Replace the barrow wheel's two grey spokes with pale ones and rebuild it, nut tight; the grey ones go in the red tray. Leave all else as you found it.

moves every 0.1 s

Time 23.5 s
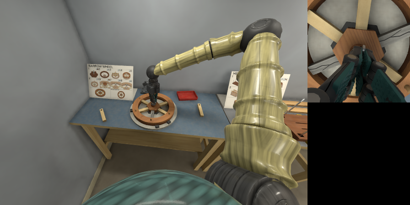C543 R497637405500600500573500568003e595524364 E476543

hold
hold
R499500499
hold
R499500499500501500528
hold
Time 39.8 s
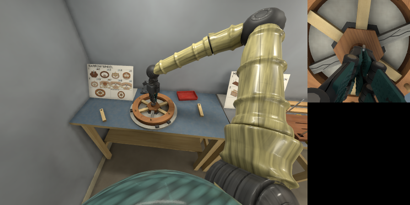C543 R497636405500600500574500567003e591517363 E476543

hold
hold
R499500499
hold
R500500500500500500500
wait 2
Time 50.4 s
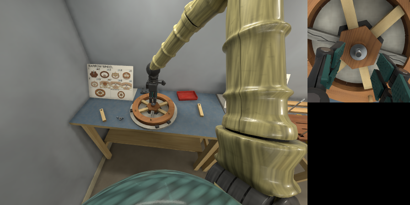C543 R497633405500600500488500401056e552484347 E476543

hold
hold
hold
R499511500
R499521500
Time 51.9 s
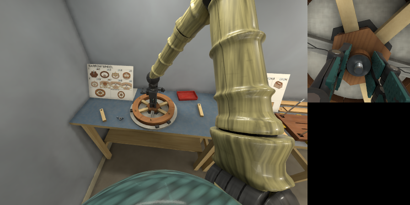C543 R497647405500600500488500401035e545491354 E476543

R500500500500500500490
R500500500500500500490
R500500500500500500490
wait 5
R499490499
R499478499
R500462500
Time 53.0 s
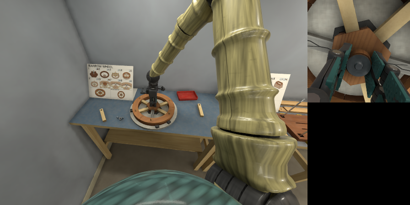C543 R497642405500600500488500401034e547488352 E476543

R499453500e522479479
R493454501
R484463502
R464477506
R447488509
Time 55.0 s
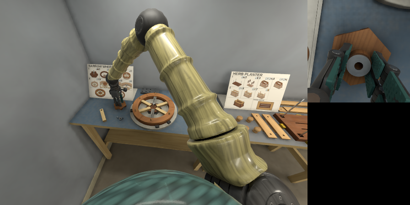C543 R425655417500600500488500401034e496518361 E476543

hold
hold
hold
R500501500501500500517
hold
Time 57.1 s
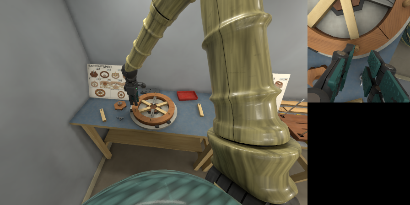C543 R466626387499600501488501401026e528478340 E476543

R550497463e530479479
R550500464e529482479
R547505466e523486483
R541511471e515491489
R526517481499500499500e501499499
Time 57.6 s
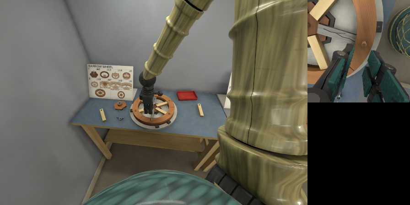C543 R491628370499600501488501401026e541469330 E476543

R511520491e491506507
R502514498e491506507
R500505500e496503503
Re499500500
hold
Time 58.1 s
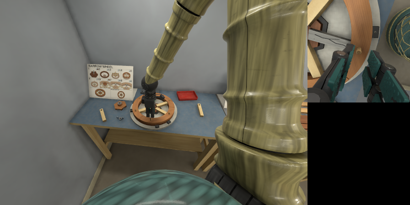C543 R492633369500600501488501401026e539471332 E476543

R500502500
R500511500
R500520500
R500524500
R499524500
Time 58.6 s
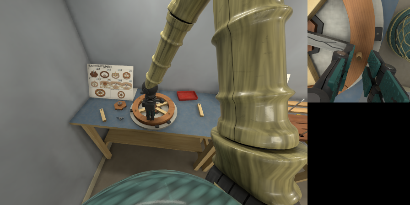C543 R492642368500600500488500401026e534474336 E476543

R500519499
R500513499
R500507500
R500503500
hold
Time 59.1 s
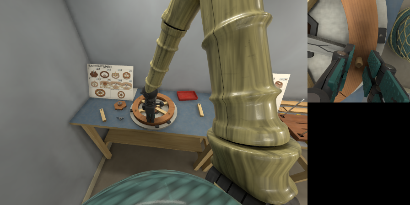C543 R492647369500600500488500401026e528478340 E476543

R500500499500500500474
hold
hold
hold
hold
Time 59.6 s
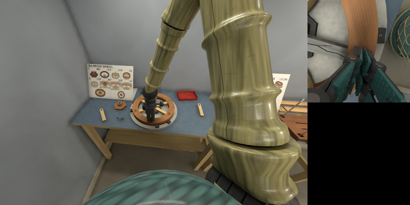C543 R492647368500600500488500401002e528478340 E476543

hold
R500489500
R500476500
R500461499
R499451501
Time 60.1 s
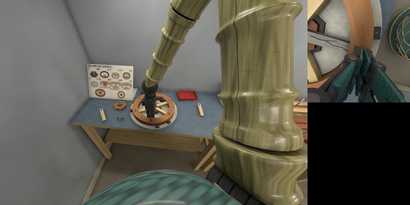C543 R492635368500600501488501401002e535473334 E476543

R497455510499501500500
R494467521499502500500
R490481541499503500500
R486491557500504500500
R484498563500504500500
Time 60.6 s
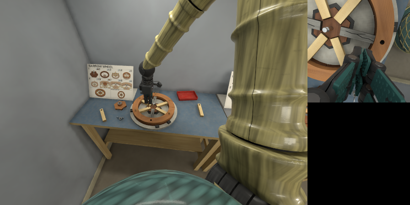C543 R488621388500600499483499402002e546472333 E476543

R483500564501504500500
R484501563501505500500
R484501564501505500500
R484502565501505500500
R484504565501505500500
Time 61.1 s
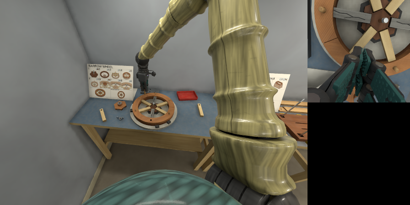C543 R479622423500600499474499403002e540486350 E476543

R484507563502505500500e483536530
R483509563502505500500
R484514563501504500500
R484520560501504500500
R487531552502504501500
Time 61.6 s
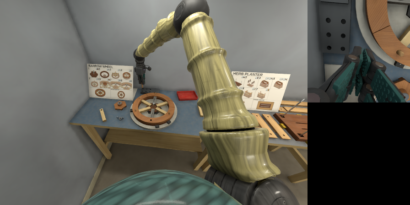C543 R471629456500600498466499406002e529510367 E476543

R489539541502504501500
R493538523
R497530508502501500500
R499515500
hold
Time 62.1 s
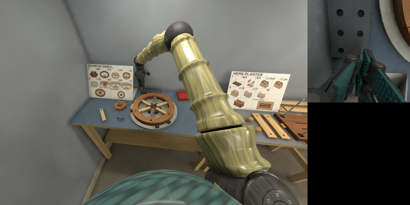C543 R469644465500600500463500407002e523527374 E476543

R499500499500500500500
R500501500
hold
R500501499
R500502499
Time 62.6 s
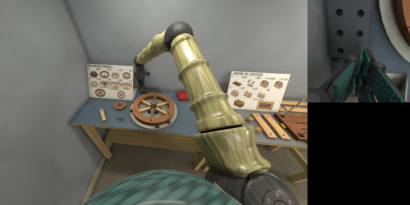C543 R469644465500600500463500407002e523527374 E476543

R500504499
R500505500
R500506500
R499505500
R499505499
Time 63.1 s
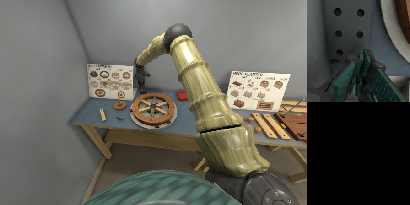C543 R469647465500600500463500407002e522529375 E476543

R500505499
R500506499
R500506500
R500505500
R499505499
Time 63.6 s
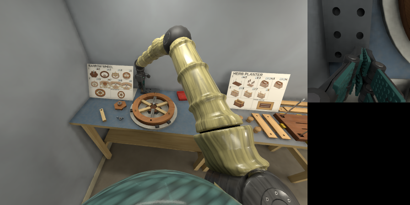C543 R469650465500600500463500407002e522530376 E476543

R499504499
hold
hold
R500502500500500500516
hold
hold
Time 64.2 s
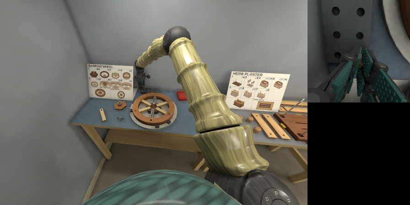C543 R469650465500600500463500407019e522531376 E476543

hold
hold
hold
hold
hold
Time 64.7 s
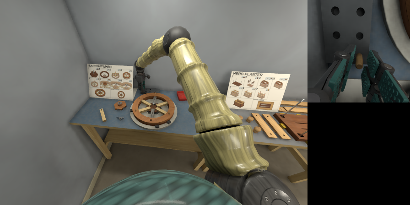C543 R469651465500600500463500407022e522531376 E476543

R500486500
R501471499500501500500
R507457493500504500500
R516452487500506500504
R529458480500508500500e528456483
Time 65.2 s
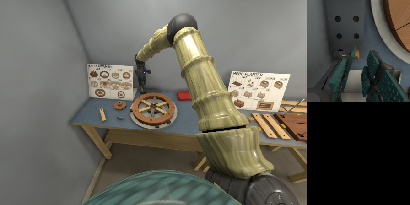C543 R473635462500600501458500409025e526518371 E476543

R539469473499508500500
R545481468499508500500
R547490467499509500500
R543500468499509499500
R537509473499507499500
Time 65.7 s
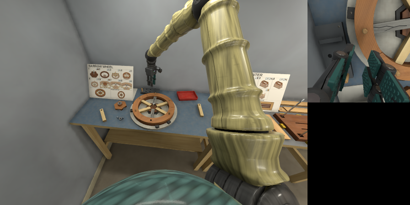C543 R495626446499600501444500417026e543498360 E476543

R523518483499505499500
R510521493499503500500
R502515499
R500505500500501499500
hold
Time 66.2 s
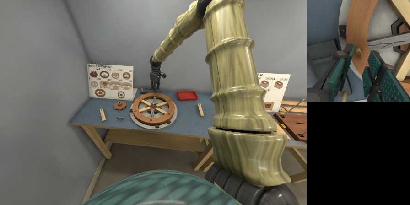C543 R501634441500600500440500420026e545498360 E476543

R499499499500500500500
R500502500
R501511500
R500519499
R499523499
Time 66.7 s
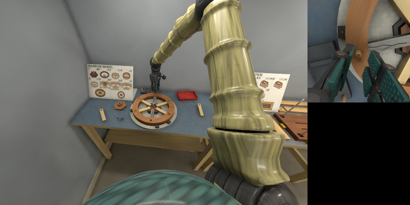C543 R501638441500600500440500420026e544501362 E476543

R499522500
R500519500
R500513500
R500507499
hold
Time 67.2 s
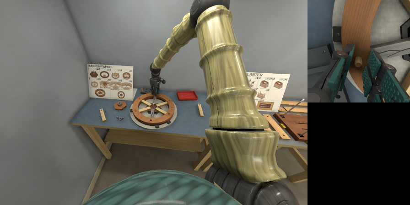C543 R501647441500600500440500420026e543505365 E476543

hold
R500500500500500500474
hold
hold
hold
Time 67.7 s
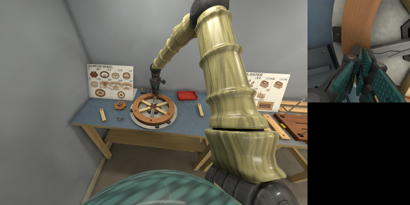C543 R501647441500600500440500420003e543506365 E476543

hold
hold
R499489500
R499476500
R500460499
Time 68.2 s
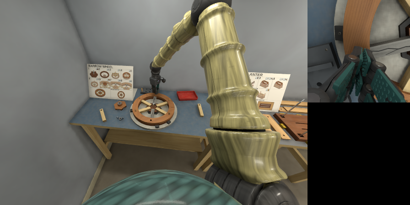C543 R501643441500600500440500420002e543503363 E476543

R499450500e511477483
R494455507e506485488
R488469518e496499498
R478491534e483519514
R471512544e474537526
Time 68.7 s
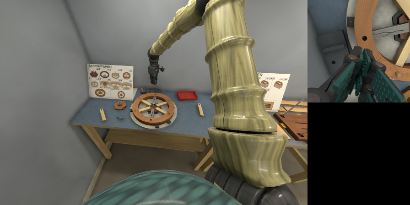C543 R496623450500600500440499420002e543499361 E476543

R474534539
R481547528
R491543514
R496531504
R499516499
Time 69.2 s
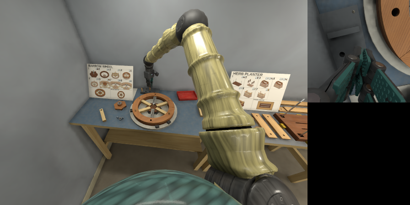C543 R488643462500600499440499420002e533519372 E476543

hold
hold
hold
hold
R499501501
R499503501
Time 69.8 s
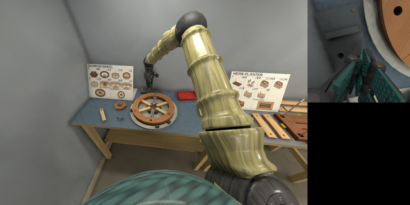C543 R488644462500600500440500420002e533520373 E476543

R499505500
R500505499
R500505499
R500505499
R500505500
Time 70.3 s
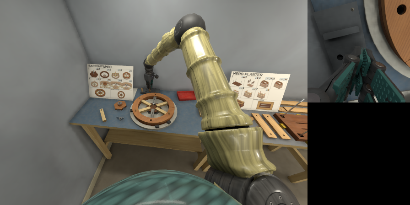C543 R488647462500600500440499420002e532521373 E476543

R500505500
R499505500
R499505499
R500505499
R500506500
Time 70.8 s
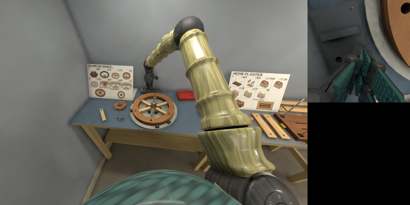C543 R488650462500600500440500420002e532523374 E476543

R500504500
R500500500
hold
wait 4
R499500499500500500516
hold
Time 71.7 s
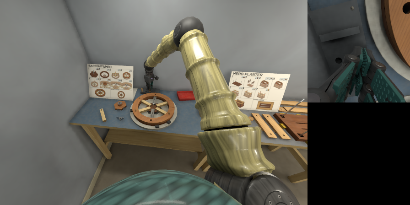C543 R488651462500600500440499420003e532523374 E476543

hold
hold
hold
R500499500
hold
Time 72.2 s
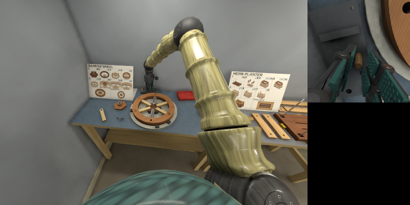C543 R488651462500600500440499420022e532523374 E476543

hold
R500486500
R502471498
R510459489501501500500
R521457479500503499540
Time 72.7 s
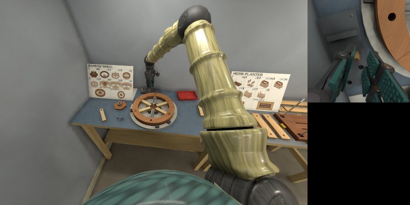C543 R491638459500600501439500421022e535515370 E476543

R533465470500503500540
R541479463499503500540
R545489460499504500500
R545495460499504500500
R542502461499503499500
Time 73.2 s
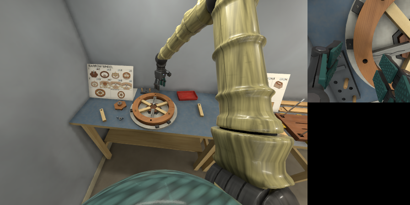C543 R513630439499600501434500425064e551495357 E476543

R536510466499503499500
R523517479
R510521491499501499500e505507505
R502515498e501507506
Re499503503
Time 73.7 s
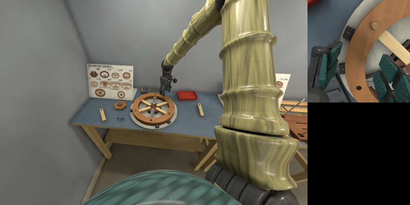C543 R522638431500600500432500427064e557493355 E476543

hold
hold
R500510500
R500521500
R500525500
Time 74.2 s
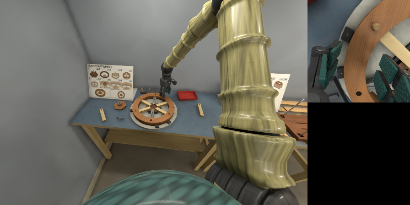C543 R522643432500600500432500427064e555495357 E476543

R500523500
R500518500501501501500
R500514499
R500507499
hold
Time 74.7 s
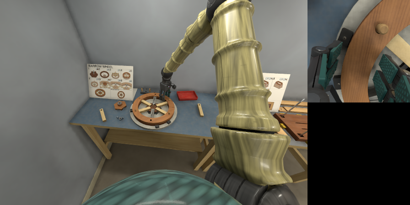C543 R522651432499600500431500427064e554501361 E476543

R499500499
R499500499500499500460
R500500500500499500460
R500500500500500500460
R500499500500500500490
